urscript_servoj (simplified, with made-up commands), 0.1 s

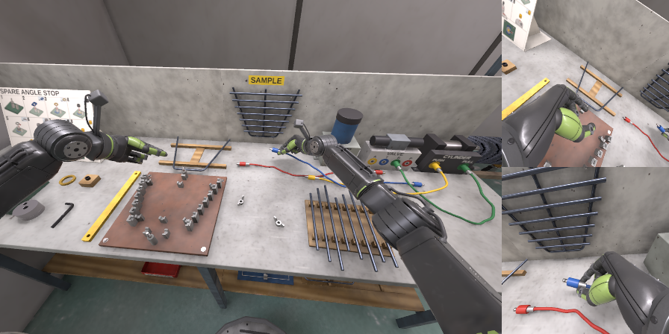R joints 64 15 -57 48 60 -38 52, 732 -55 67, 14 67 -73, 97 -24 -3, 2, tips 15 33 124, 16 56 125, 7 43 66, -10 40 59, -21 41 53. L joints 32 74 -21 114 68 -62 102, 515 330 199, 38 -70 -61, -66 -67 35, 15, tips 15 -26 124, 15 -68 125, 6 -43 74, -10 -41 66, -22 -39 59. Torso joints 428. Base. Camera 106 10 552, 72 7 -69, 10 -99 0
right: servoj([1.1206, 0.2572, -0.9896, 0.8323, 1.0486, -0.6546, 0.9076])
right: rq_move(251)
right: set_thumb([0.015, 0.033, 0.124])
right: set_index([0.016, 0.056, 0.125])
right: set_middle([0.007, 0.043, 0.066])
right: set_ring([-0.010, 0.040, 0.059])
right: set_little([-0.021, 0.041, 0.053])
left: servoj([0.5623, 1.2981, -0.3728, 1.9900, 1.1897, -1.0839, 1.7818])
left: rq_move(216)
left: set_thumb([0.015, -0.026, 0.124])
left: set_index([0.015, -0.068, 0.125])
left: set_middle([0.006, -0.043, 0.074])
left: set_ring([-0.010, -0.041, 0.066])
left: set_little([-0.022, -0.039, 0.059])
set_torso([0.428])
set_base([0.000, 0.000, 0.0000])

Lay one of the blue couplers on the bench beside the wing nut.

right: servoj([1.1024, 0.3585, -0.9632, 1.0625, 1.1105, -0.7480, 0.9024])
right: rq_move(254)
right: set_thumb([0.016, 0.041, 0.122])
right: set_index([0.017, 0.049, 0.123])
right: set_middle([0.007, 0.044, 0.065])
right: set_ring([-0.010, 0.041, 0.058])
right: set_little([-0.021, 0.041, 0.052])
left: servoj([0.5627, 1.2978, -0.3727, 1.9887, 1.1903, -1.0843, 1.7808])
left: rq_move(215)
left: set_middle([0.006, -0.044, 0.074])
left: set_ring([-0.010, -0.040, 0.065])
left: set_little([-0.021, -0.040, 0.059])
